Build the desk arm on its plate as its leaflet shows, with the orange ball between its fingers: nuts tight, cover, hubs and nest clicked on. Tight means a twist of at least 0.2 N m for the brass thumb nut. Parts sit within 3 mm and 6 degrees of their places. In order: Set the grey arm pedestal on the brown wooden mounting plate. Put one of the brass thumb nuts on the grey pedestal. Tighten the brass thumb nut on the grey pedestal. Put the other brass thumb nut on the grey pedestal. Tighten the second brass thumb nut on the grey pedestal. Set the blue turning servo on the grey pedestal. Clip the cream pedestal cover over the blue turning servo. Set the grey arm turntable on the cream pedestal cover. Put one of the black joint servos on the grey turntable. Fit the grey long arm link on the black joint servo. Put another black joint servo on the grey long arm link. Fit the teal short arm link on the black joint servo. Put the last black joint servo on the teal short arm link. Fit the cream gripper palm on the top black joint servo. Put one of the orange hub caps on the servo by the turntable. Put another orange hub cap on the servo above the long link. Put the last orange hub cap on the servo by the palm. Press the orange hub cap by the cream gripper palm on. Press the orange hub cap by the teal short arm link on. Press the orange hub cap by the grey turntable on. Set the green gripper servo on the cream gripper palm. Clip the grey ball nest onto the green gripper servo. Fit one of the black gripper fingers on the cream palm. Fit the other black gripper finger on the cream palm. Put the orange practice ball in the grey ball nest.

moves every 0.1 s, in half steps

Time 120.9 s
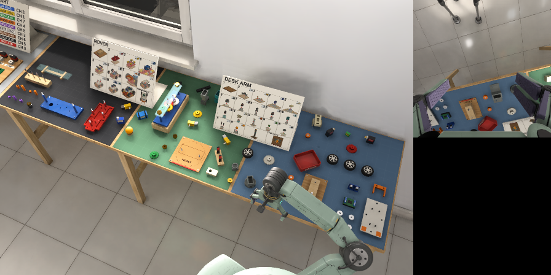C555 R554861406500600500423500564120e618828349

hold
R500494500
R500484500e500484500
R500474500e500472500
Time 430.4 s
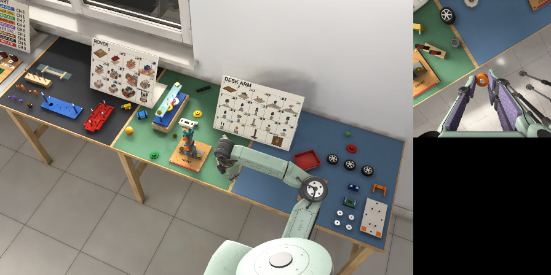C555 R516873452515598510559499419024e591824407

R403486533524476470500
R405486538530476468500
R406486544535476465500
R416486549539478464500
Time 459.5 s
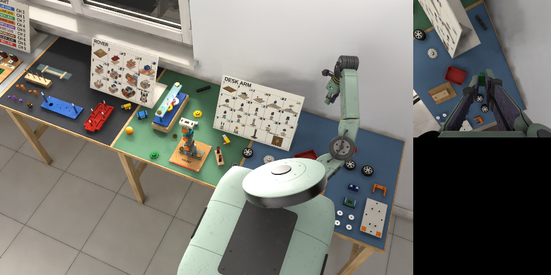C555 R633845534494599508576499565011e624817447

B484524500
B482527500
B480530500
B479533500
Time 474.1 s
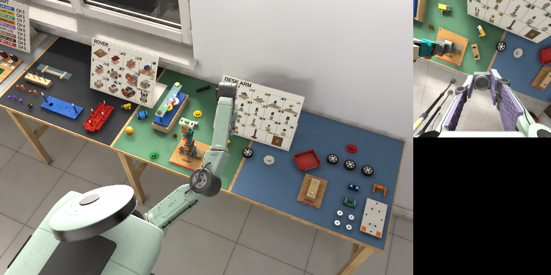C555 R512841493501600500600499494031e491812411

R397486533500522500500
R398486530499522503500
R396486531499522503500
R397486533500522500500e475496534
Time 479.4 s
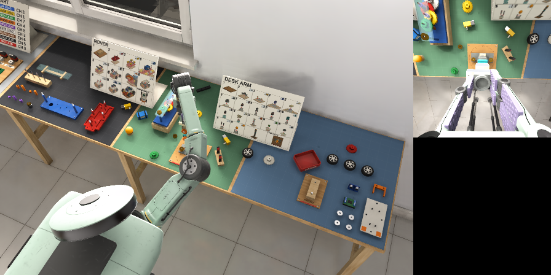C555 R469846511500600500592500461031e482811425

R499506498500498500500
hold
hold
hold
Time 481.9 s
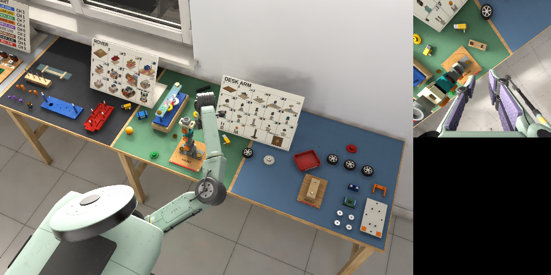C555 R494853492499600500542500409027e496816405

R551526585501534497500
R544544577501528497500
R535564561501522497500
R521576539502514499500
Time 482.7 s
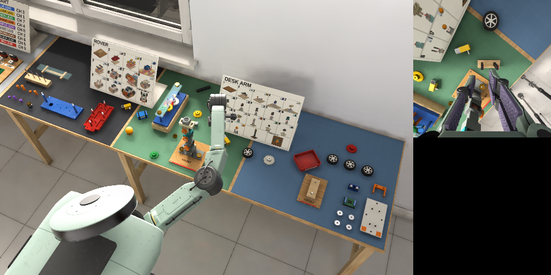C555 R505880510500600500518500402027e495830421

R498574501
R498566501
R500552500
R502528499
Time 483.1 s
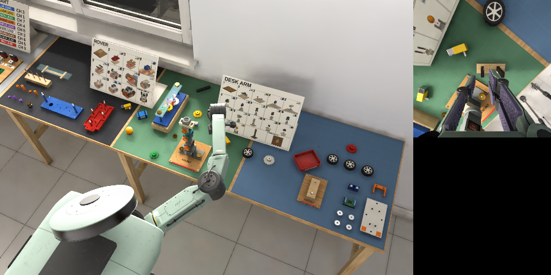C555 R505894510500600500518500402027e497836420

R500508500
hold
hold
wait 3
R500522500
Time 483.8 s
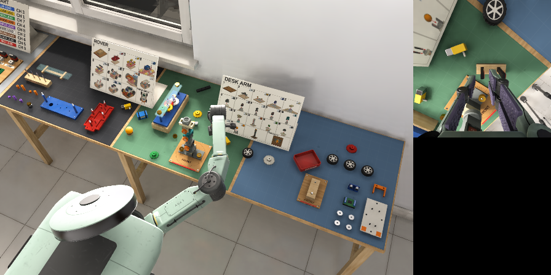C555 R505895510500600500518500402027e498836420

R499544498
R499552498
R500544500
R500524500
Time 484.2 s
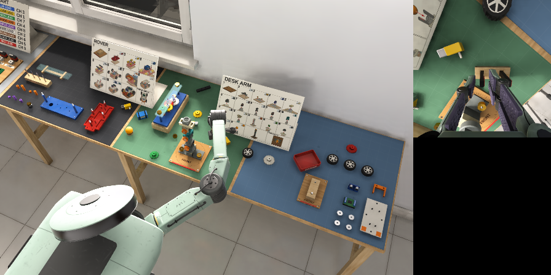C555 R505905510500600500518500402027e499841419

hold
hold
R500498500500502500473
hold
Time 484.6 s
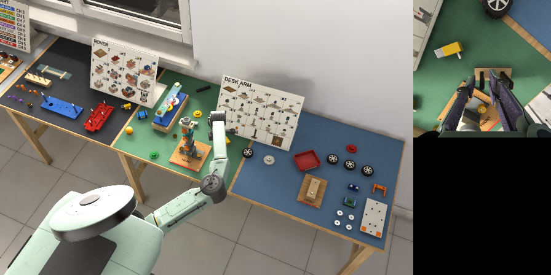C555 R505906510500600500518500402026e499841419

hold
hold
hold
hold
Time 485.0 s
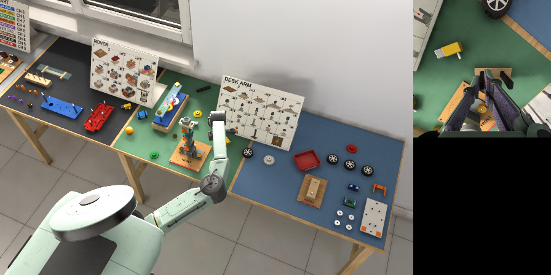C555 R505905510500600500518500402009e499841419

hold
hold
hold
hold
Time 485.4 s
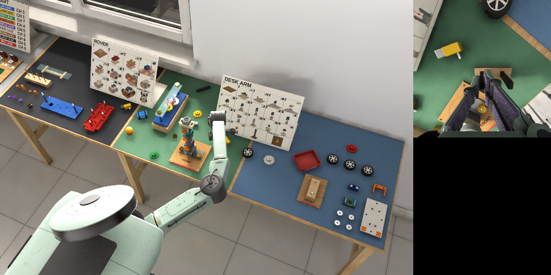C555 R505905510500600500518500402008e499841419

R500474500
R500446500
R500420500
R500406500
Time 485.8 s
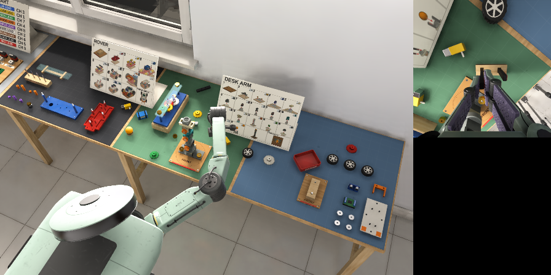C555 R505895510500600500518500402008e498836419

R500396500
R500396500
R500398500
R500398500
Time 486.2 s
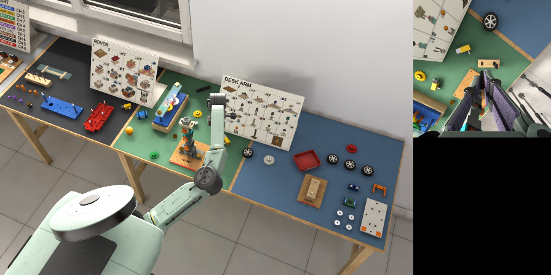C555 R505873510500600500517500402008e493826421

R498396501
R499398498499498498500
R493400494499496498500
R485402489500494500500
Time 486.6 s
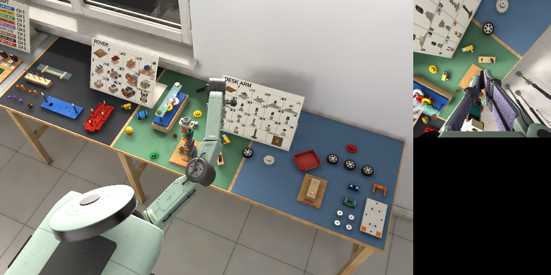C555 R504850509500600500519500402008e486817425

R463424470500484500500
R443446453500474500500
R429470441498468501500
R420486440498466501500
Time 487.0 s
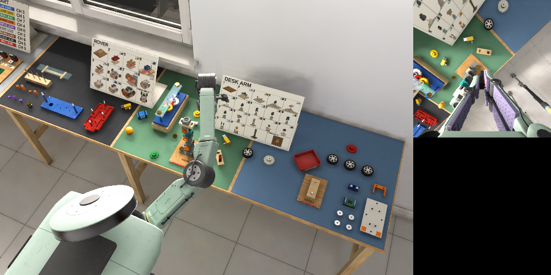C555 R493837500501600501535500406008e487809416

R410494456498464501500e520496459
R404494473499464503500e507498486
R402496498499468503500
R399494519500470500500
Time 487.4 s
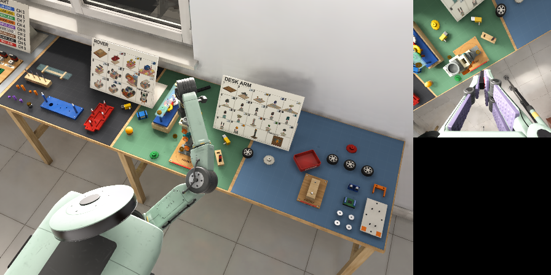C555 R473835494501600501558500419008e488807411

R403494537500470500500
R416496547500472500500
R439498552500470500500
R467500551503466501500
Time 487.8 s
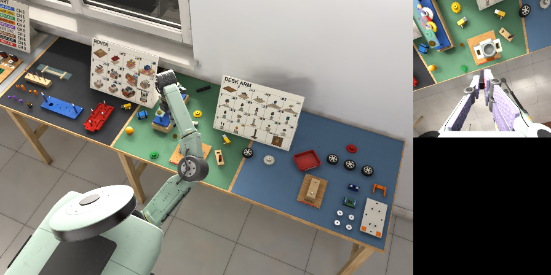C555 R455834504501600500575499434008e480807424

R506502545501466502500
R533504538500466500500
R547506528500470500500
R546506517500476500500
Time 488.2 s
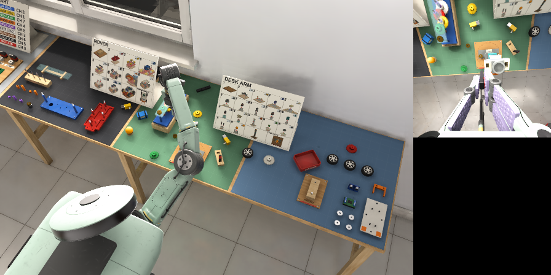C555 R459835512500600500589500455008e477810431

R528504510500486500500
hold
hold
hold
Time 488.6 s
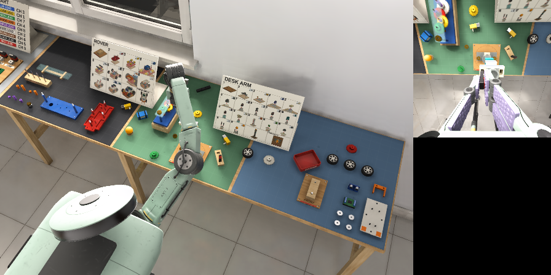C555 R463835513500600500592500460008e476811432

R502500499
hold
hold
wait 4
R501498502
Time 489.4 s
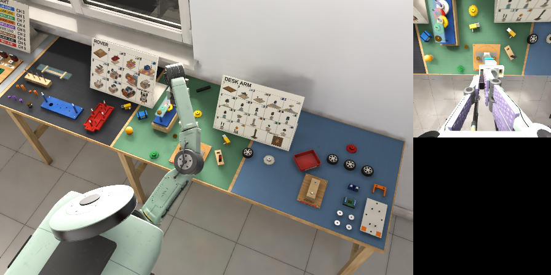C555 R463835513500600500592500460008e477811432

hold
hold
hold
R500506500
R500512500
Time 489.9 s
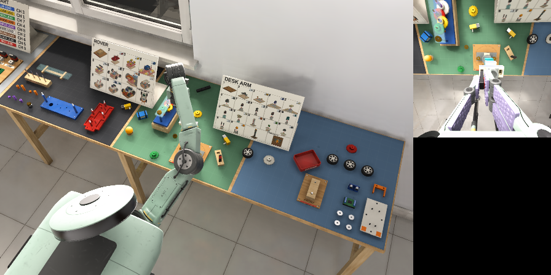C555 R463835513500600500592500460008e476811432

hold
hold
hold
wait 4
R500502500
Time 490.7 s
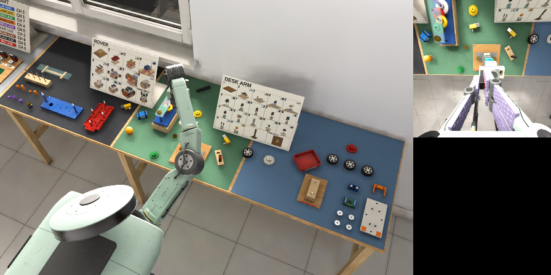C555 R463837513500600500592500460008e477811432

R499504498
hold
hold
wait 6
R500502500498500501500
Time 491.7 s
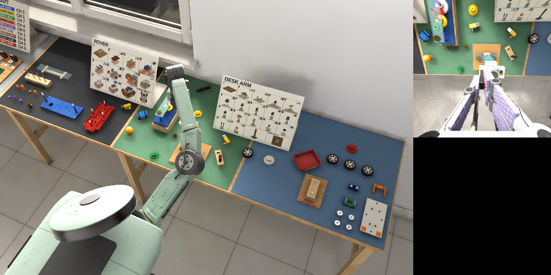C555 R463837513500600500592500460008e477812431

R500506500
R500510500
R500508500
hold
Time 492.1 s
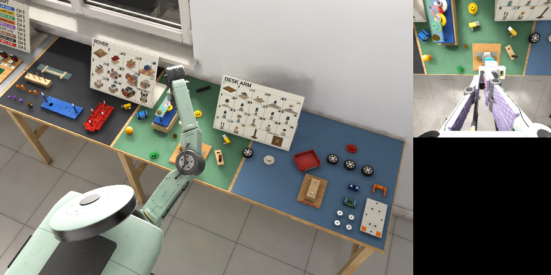C555 R463839513500600499592500460008e478812432

hold
hold
R500508500
R500516500502502499500
R500512500
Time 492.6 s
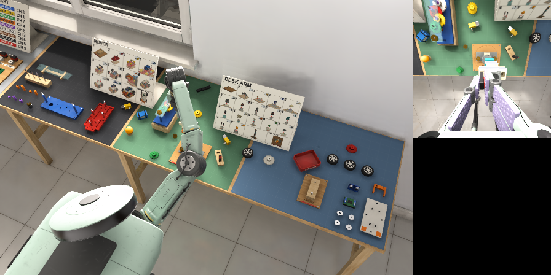C555 R463841513500600500591500459008e479813431

hold
R500500500
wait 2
R500500500500500500512
hold
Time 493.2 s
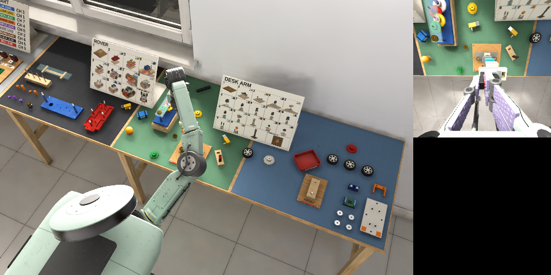C555 R463841513500600500591500459010e479813431

hold
hold
hold
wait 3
R500474500
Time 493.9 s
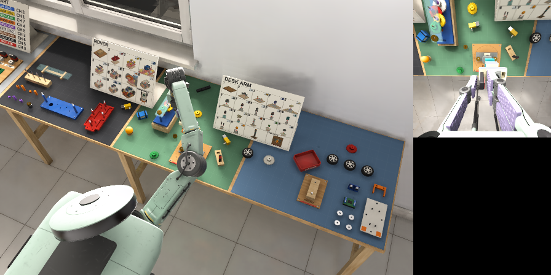C555 R463841513500600500591500459020e479813431

R501448497504500498500
R497444488518498492500
R494462475535498485503
R491476463546496480503e569500406
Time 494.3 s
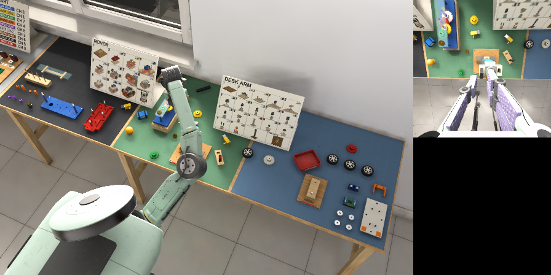C555 R462831511506599513592500460021e481807423

R482486451549488482500e577530411
R465502439533472490500e567544424
R451520425514456496500e552546443
R445534428494448501500
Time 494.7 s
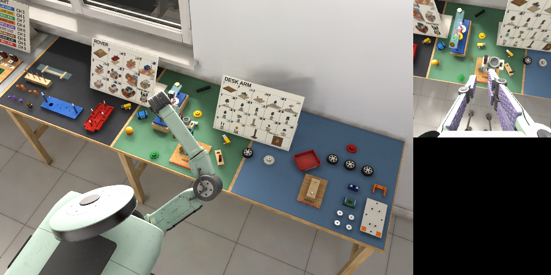C555 R455831497509591540598500479023e496815406

R443540433481446502500
R445542437472446501500
R452542442470448500500
R461540449471446497500
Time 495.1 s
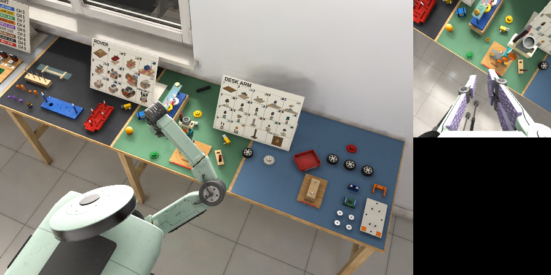C555 R444840483496597525598499518023e499822407

R475538456473446494500e495508519
R491538465476444490500e497500508
R509534475481446491500e497490497
R530532489485446491500e499494494
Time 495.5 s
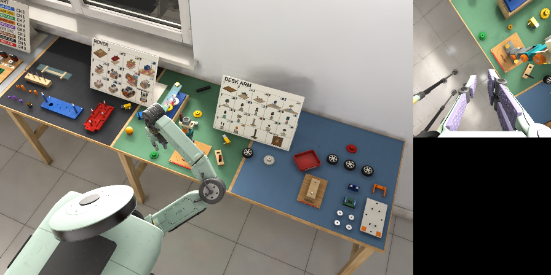C555 R442848476496600507583499556023e498822408

R553530501488444492503e505504491
R574526516493446494500e506502484
R590522527496450495500e508502479
R597518533498452496500e506500482
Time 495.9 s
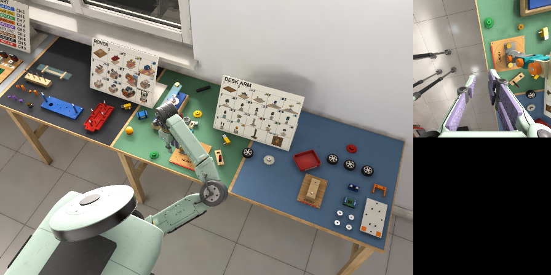C555 R457854478500600500554500584026e500823405

R599516538502456499500e505500487
R599514538502458499500e506512498
R601514538502458499500e505518507
R596516537502458499500e499502507
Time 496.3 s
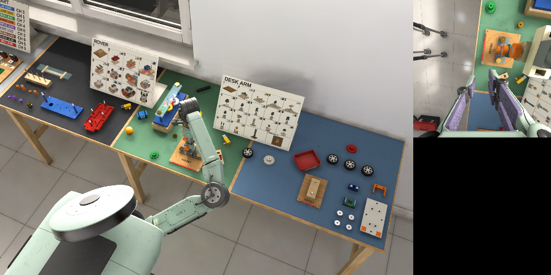C555 R478857486499600500523501597026e501825404

R599516538501458497500e496498510
R599518538501458497500
R594528538501460497500
R576554531502468499500
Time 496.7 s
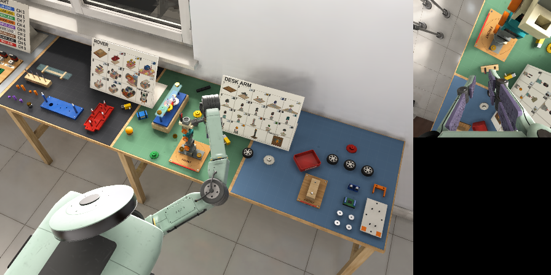C555 R500861494499600499492501600026e500828409

R553576523504478498500
R527584512503488497500
R509582505501496497500
R501580502
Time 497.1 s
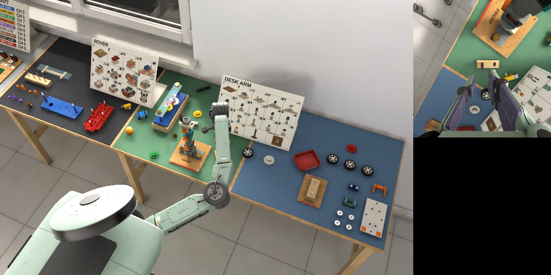C555 R507879497500600500481500598026e503837409

R500576500
R498568501
R498554501
R500530500
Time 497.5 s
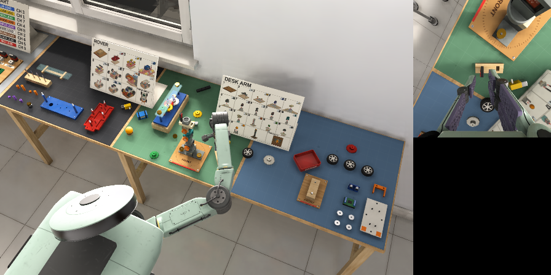C555 R507894498500600500482500598026e504844408

hold
R500500500
hold
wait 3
R500524500
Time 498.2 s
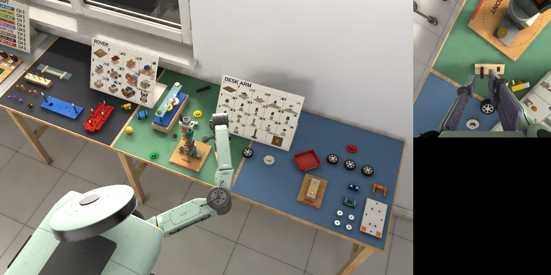C555 R507895498500600500482500598026e505845408

R500546500500498500500
R500552500
R498542501
R498524501
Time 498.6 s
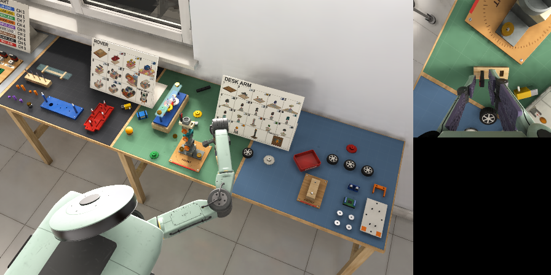C555 R507905498500600500481500598026e505850407

hold
hold
R502500499500500500474
hold
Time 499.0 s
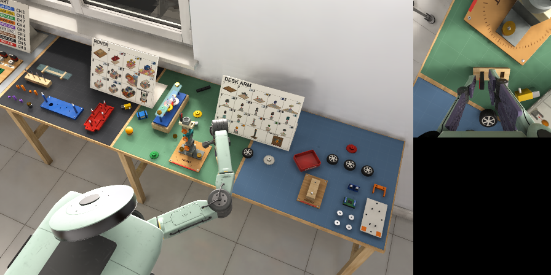C555 R507906498500600500481500598024e505850407

R500500500
hold
hold
hold
